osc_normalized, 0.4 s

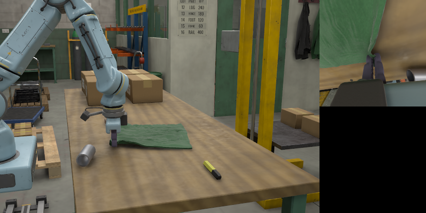R 439 -78 15, 1 4 -100, -17 -98 -4, 4. Base. Camera 285 -1154 369, 27 94 -21, 96 -27 0

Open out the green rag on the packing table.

[0.000, 0.000, 0.000, 0.000, 0.000, 0.000, 1.00, 0.000, 0.000, 0.000]
